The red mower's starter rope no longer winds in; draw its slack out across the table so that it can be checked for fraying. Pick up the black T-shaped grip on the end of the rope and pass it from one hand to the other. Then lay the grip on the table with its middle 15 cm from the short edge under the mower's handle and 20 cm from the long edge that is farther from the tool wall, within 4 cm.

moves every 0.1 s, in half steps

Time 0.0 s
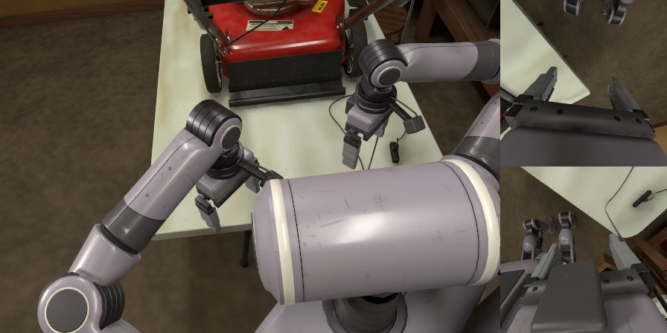C553 R541663377500600500565500576094e611624386 L477654340501600501435501424094e435622286

hold
R500504500 L500504500
R500512500e500512500 L500512500e500512500
R500522500e500524500 L500522500e500524500
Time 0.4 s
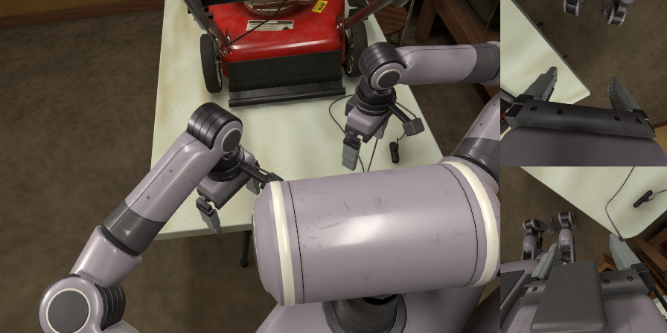C553 R541666377500600500565500576094e611625386 L477656340501600501435501424094e434623286

R500532500e500534500 L500532500e500534500
R500542500e500540500 L500542500e500540500
R500552500e500548502 L500552500e498546500
R500550500e500548502 L500548500e498546500
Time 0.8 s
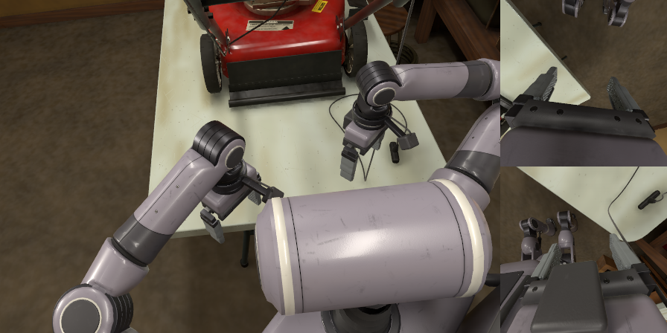C553 R541676377500600500565500576094e611634387 L477666340501600501435501424094e434632286

R500546500e500544502 L500546500e498544500
R500538500e500540500 L500540500e500540500
R500536500e500538498 L500538500e500538500
R500540500e500540500 L500540500e500540500
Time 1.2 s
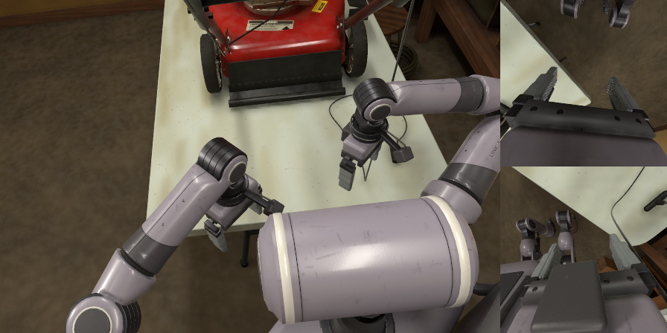C553 R541685377500600500565500576094e611643387 L477675340501600501435501424094e434642286

R500540500e500540500 L500538500e500540500
R500538500e500540500 L500538500e500540500
R500540500e500540500 L500540500e500540500
R500540500e500540500 L500542500e500540500
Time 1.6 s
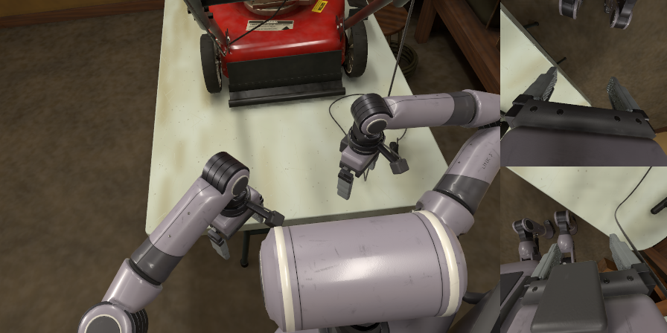C553 R541694377500600500565500576094e611652387 L477684340501600501435501424094e434651286

R500540500e500540500 L500540500e500540500
R500538500e500538500 L500538500e500540500
R500536500e500536498 L500536500e500538500
R500538500e500538500 L500538500e500538500
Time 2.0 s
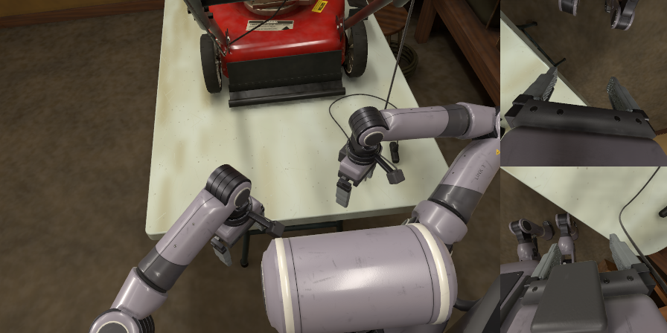C553 R541701377500600500565500576094e611661387 L477692340501600501435501424094e434659286

R500540500e500540500 L500538500e500538500
R500538500e500538500 L500538500e500538500
R500532500e500534498 L500534500e502534500
R500524500e500528496 L500524500e504530500
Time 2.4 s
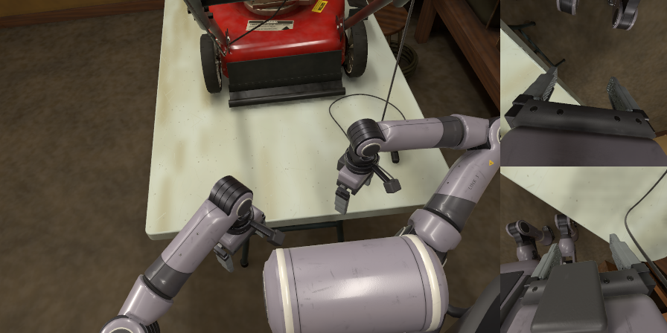C553 R541710377500600499565500576094e611669387 L477701340501600500435501424094e434668286

R500512500 L500512500
hold
L500500500
R500502500
hold
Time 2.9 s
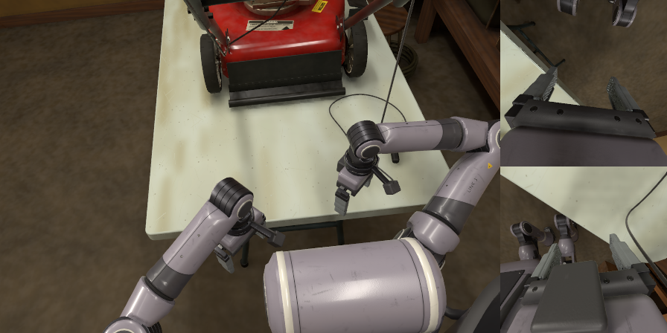C553 R541711377500600500565500576094e611671386 L477701340501600501435501424094e435670286

R500500500500500500460
R503500492500502500460
R508500479500508500460
R524494468498516498500
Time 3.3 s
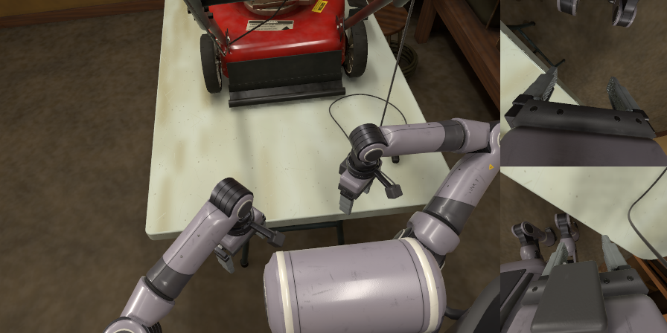C553 R543710374500600500568500573055e612671386 L477701340501600501435501424094e434670286

R543484463496522498483
R548484470496520498500e520552503
R539492487498514498500e512548505
R532496498498512498500e505546508
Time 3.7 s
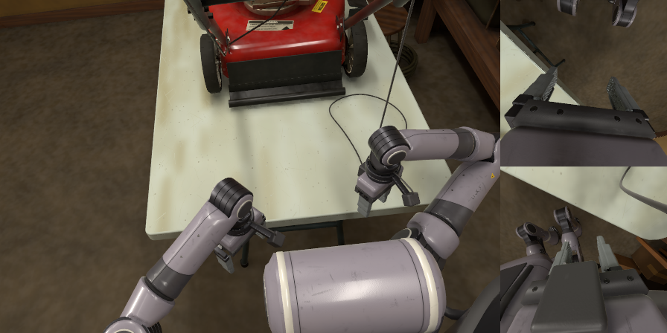C553 R552708369501600497577501563050e615681386 L477701340501600501435501424094e434670286

R528498502498510498500e506538504
R526498502498508498500e521516484
R528496502500508498500e535494463
R532498504500510498500
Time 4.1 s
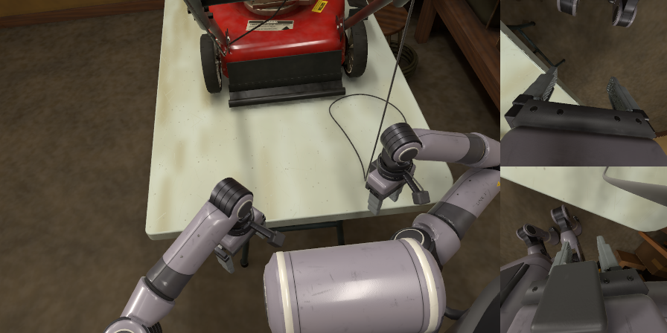C553 R558707370501600496582501558050e620685383 L477701340501600501435501424094e435670286

R543510515498516498500
R558522526496522498500e573480380
R561526542496526500500e559470373
R557524560496528498500e532456397
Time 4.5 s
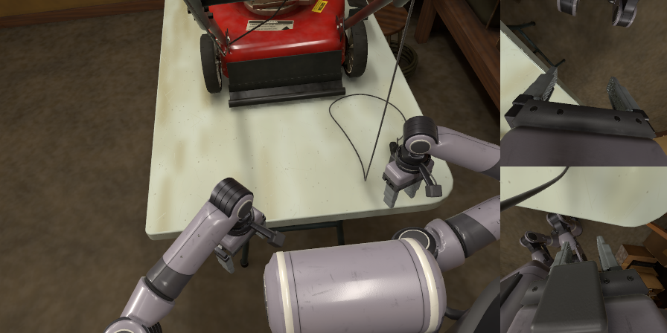C553 R570711377501600493591503542050e633680360 L477701340501600501435501424094e434670286

R548518577496530496500e504444442
R535508590496532496500e487450491
R521504599498532498500e474452524
R512506605498532498500e469466546
